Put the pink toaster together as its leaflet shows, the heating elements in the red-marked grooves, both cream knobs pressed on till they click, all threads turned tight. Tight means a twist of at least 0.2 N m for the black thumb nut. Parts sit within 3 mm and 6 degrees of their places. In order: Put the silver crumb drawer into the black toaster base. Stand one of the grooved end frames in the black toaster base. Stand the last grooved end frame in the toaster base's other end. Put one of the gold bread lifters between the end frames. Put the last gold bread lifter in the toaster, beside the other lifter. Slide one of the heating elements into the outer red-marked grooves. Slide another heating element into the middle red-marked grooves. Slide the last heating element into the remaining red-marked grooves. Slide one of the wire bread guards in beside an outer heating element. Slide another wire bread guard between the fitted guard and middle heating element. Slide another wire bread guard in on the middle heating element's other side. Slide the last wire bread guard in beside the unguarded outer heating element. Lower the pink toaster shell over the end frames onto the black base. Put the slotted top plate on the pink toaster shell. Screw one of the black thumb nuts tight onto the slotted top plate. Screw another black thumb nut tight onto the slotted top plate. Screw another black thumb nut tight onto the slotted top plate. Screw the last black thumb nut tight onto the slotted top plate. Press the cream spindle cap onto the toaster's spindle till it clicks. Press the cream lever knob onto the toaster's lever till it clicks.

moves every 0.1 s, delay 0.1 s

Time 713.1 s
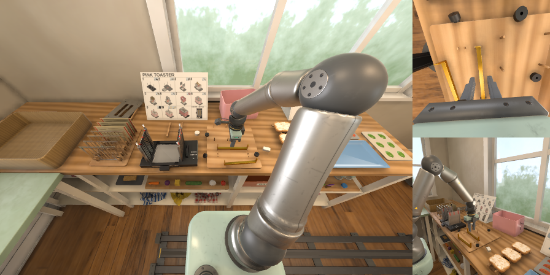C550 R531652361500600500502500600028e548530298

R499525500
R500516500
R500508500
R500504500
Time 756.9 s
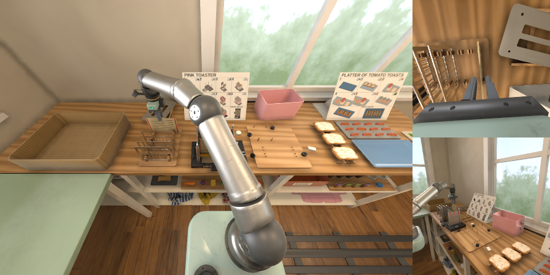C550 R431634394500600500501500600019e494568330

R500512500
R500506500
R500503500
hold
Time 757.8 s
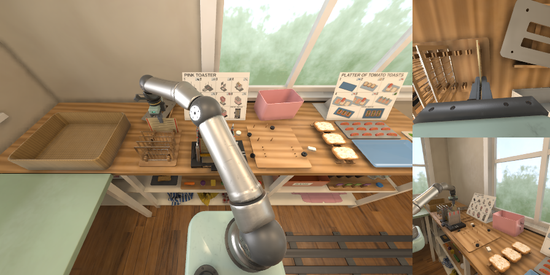C550 R431638394500600500501500600002e495569330

hold
hold
R500493500
R500484500
R500469500
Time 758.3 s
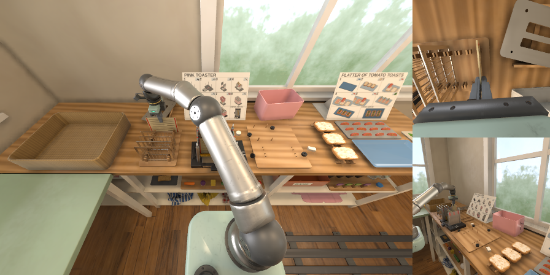C550 R432635394500600500501500600002e495568330

R500457499
R503448494
R507444487500500501500
R513446477
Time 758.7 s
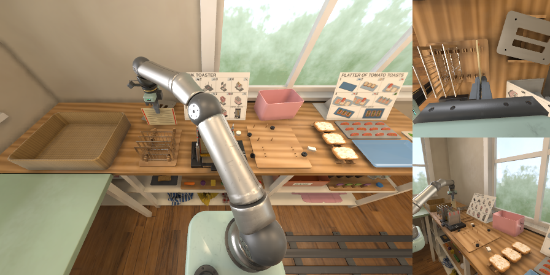C550 R433613391499600500501500600002e495561325

R519453468e529458479
R522463459e536455472
R526471454500500501500
R532478453499499501500
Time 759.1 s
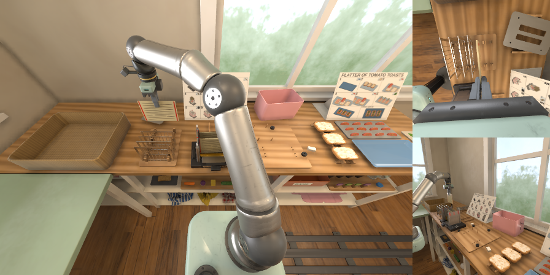C550 R442596374498600501501499600002e510540312

R538483455499499501500
R543488459
R548491462499500501500
R552495469499499502500
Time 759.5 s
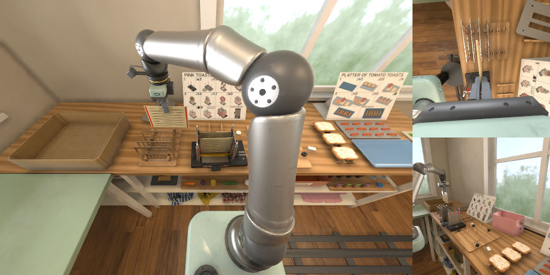C550 R460590355497600501500499600002e525524290

R555498474
R558502479
R559504483499500501500
R557506488
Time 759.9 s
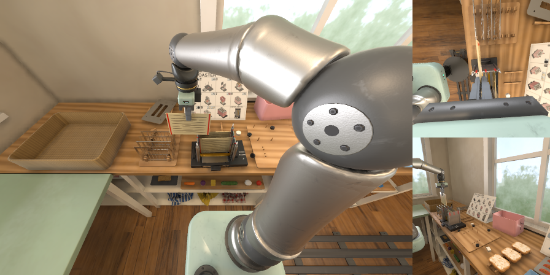C550 R485590345494600500499500600002e528518265

R553507491500499501500
R544507494
R535506496
R524505498
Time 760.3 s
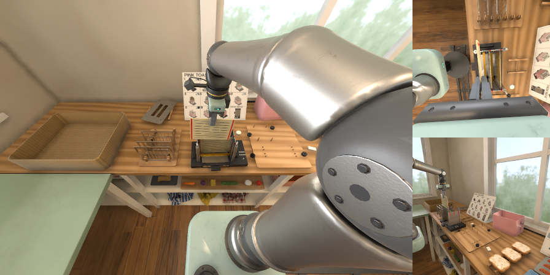C550 R505593342493600500498500600002e526517255

R514503499
R507501500500500500500
hold
hold
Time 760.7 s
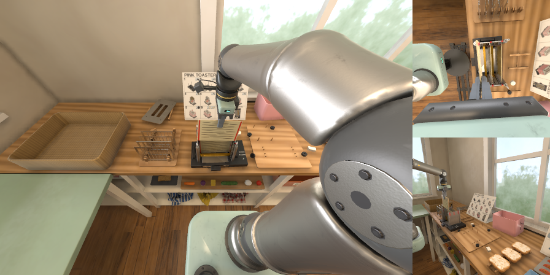C550 R509594341493600500498500600002e526517254

hold
R500506500
R500513499
R500514499
R500511500
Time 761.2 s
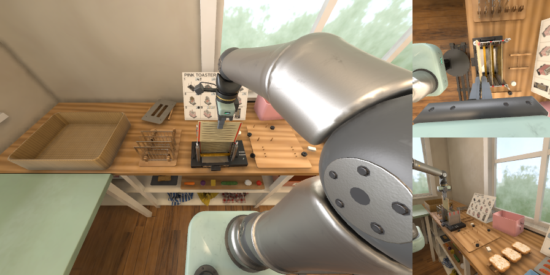C550 R509598341493600500498500600002e526517255

R501508500
R502506500
R500506500500500498500
R497507500500500496500
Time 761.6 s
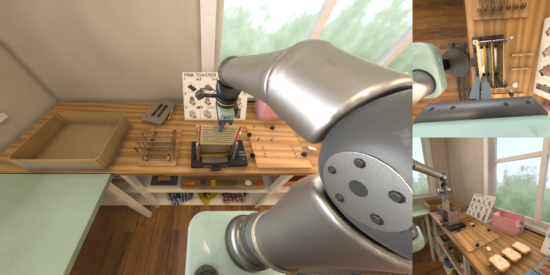C550 R509601341493600500498500600002e527517256

R496508500500500496500
R497508500500500497500
R498505500500500498500
hold
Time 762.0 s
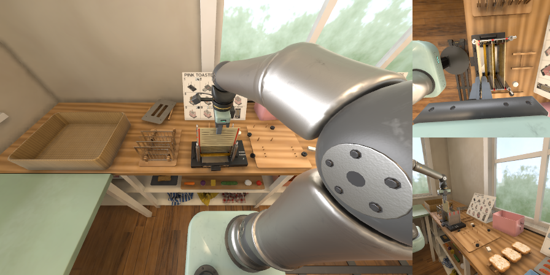C550 R508605341499600500498500600002e527517258

hold
hold
R501506500
R500514500
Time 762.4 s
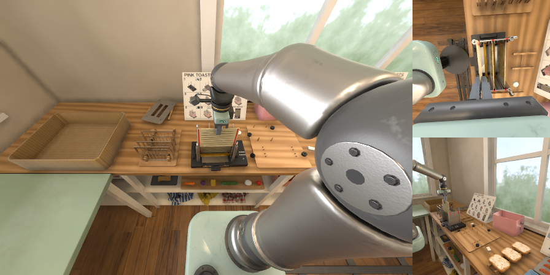C550 R508605341499600500498500600002e527517258

R500525500
R500535500
R499539500
R499539500500500499500
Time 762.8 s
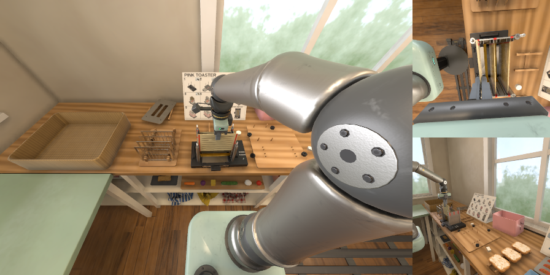C550 R508618341499600500498500600002e530518265

R500532500
R500524500
R500516499
R500511500
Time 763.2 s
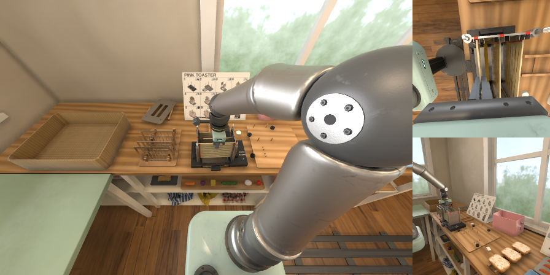C550 R507631341500600500498500600002e532519273

R500505500
hold
hold
R500500500500500500512
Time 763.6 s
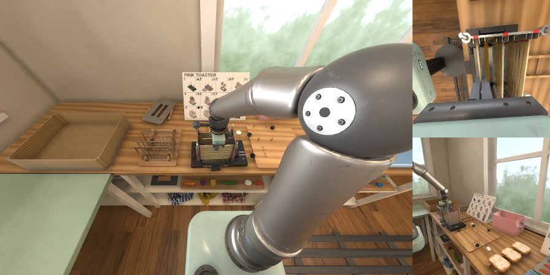C550 R507633341500600500498500600002e532519274

hold
hold
hold
R500497500
R500490500
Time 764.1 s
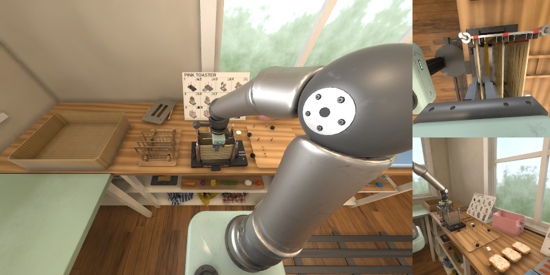C550 R507633341500600500498500600014e532519273

R500480500
R498469501
R492465503
R482468506
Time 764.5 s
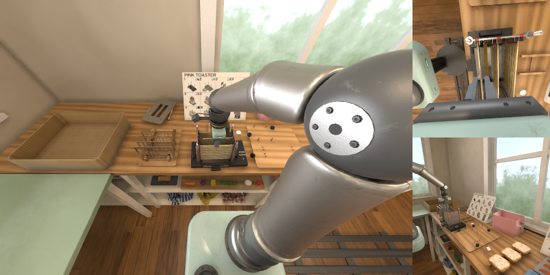C550 R506620342500600500498500600014e530518266

R468479511500500500506
R456492516500501500500
R447502519
R444506519
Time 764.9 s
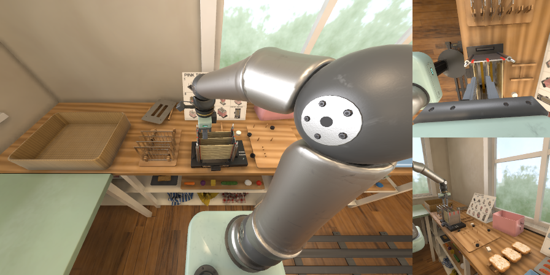C550 R488615348500600500499500600020e529520277

R443506519e493516549
R443507520
R444507520500501501500
R443507519
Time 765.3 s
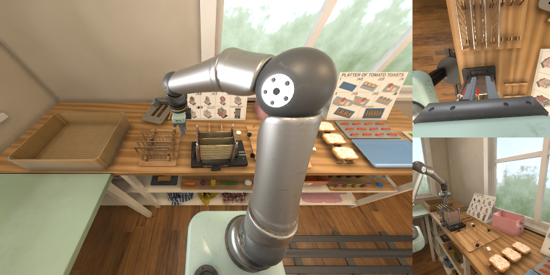C550 R463618357500600499500501600020e524529298

R445507519
R448507518501501500500
R454505516
R463504513
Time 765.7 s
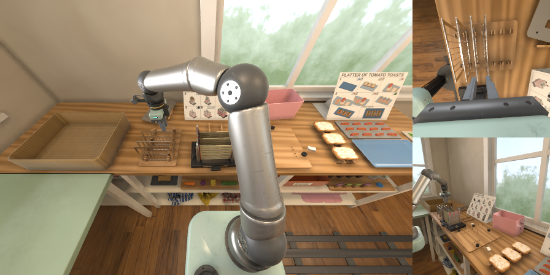C550 R440621365501600500501500600020e510540312

R474503510
R484502506
R491501502
hold
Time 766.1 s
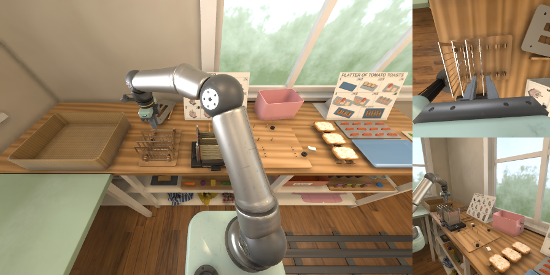C550 R432622368500600500501500600020e503546316

hold
R500500501
hold
hold
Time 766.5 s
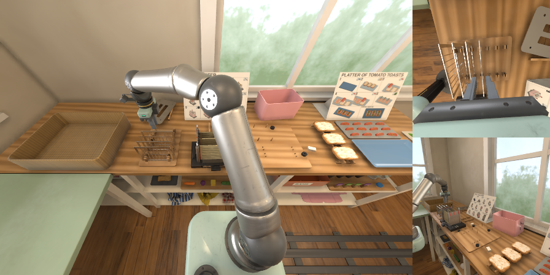C550 R432622369500600500501500600020e503546316

R500505500
R499512501
R498519501
R497522501500501500500
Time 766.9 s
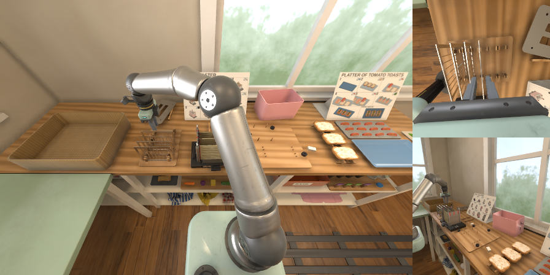C550 R431627369500600500501500600020e502547317

R498518500
R499512500
R500506500
R500503500
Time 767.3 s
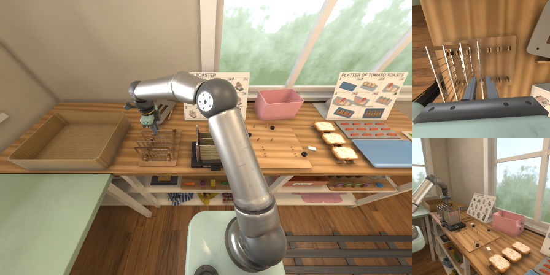C550 R431633369500600500502500600020e501549318

R500501500
hold
R500500500500500500480
R500501500
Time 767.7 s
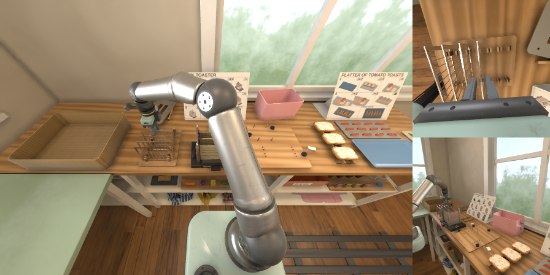C550 R431633369500600500502500600003e502549319

hold
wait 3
R500494500
R500484500
R500467500
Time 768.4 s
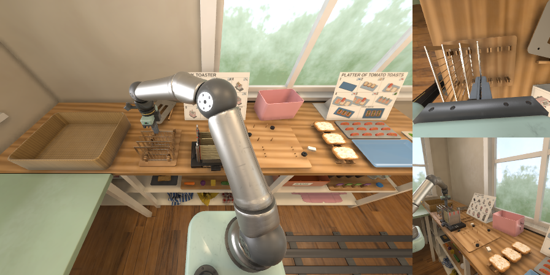C550 R431631369500600500502500600002e502548318

R501453501
R508445502
R517444503
R533451506500499501500
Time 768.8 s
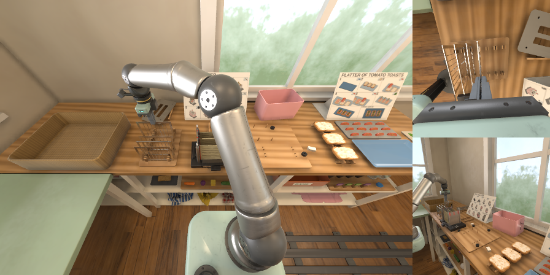C550 R433610369500600500502500600002e505542313

R546461508
R555470507499499501500
R557477504499499501500e537480482
R560482500500500502500e537480477
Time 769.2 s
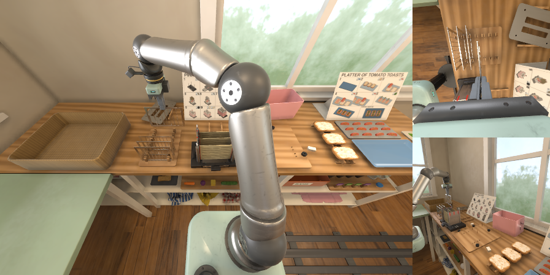C550 R454594372498600500500500600002e520533305

R562486496500500501500e533480470
R562491491500499501500
R561496489499499501500
R559500486499499501500
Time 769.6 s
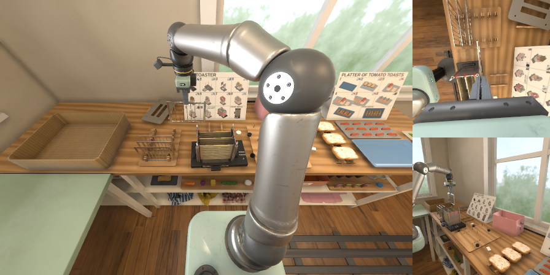C550 R481589369496600500499500600002e532524290

R555504485500499501500
R546505485500500501500
R535505486
R524505490498499500500
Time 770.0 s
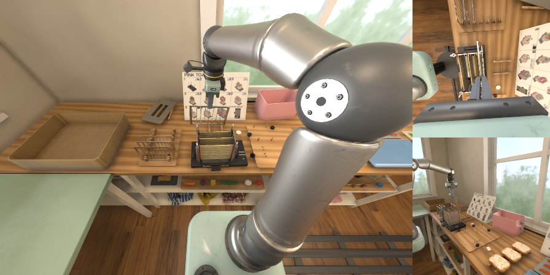C550 R503590363493600501499499600002e534520275

R514503493
R506501497
hold
R500501499
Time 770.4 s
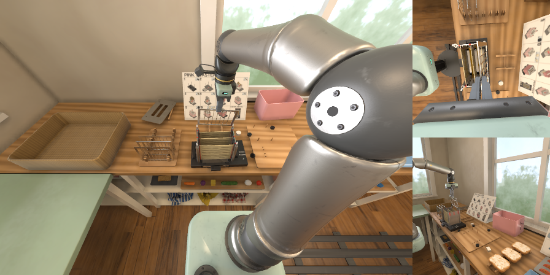C550 R509591360493600500499499600003e534519273

hold
hold
R500500499496499499500
R500500499492499499500
